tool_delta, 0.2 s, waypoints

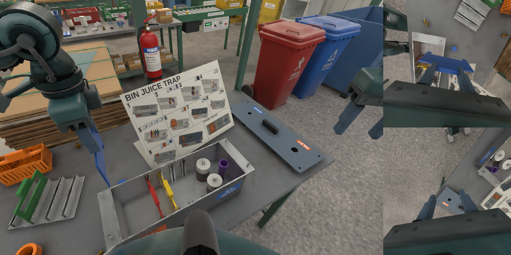R 340 255 258, 1 100 0, -98 1 20, 56. L -214 281 260, 0 100 0, -43 0 90, 49. Base. Camera 571, 0 69 72, 100 0 0

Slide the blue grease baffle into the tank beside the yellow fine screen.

R500500500 L451477506500499491490 B500500500
